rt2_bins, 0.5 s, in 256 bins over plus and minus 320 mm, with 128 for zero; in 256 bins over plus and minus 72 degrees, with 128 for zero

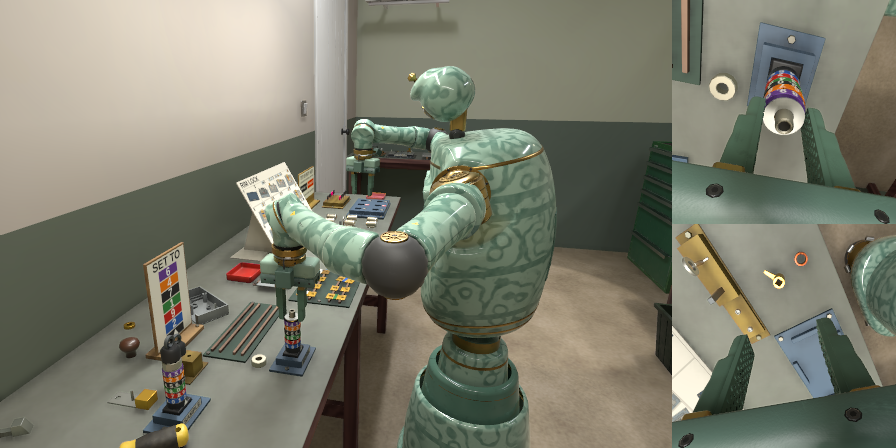R 395 -397 199, 0 0 -100, -97 26 0, 50. L 406 352 112, -1 -1 -100, -100 0 1, 30. Base. Camera 134 1109 558, 22 -93 -30, -97 -23 0

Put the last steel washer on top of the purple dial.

0 128 128 128 128 128 128 139 128 128 128 128 128 128 129 128 128 128
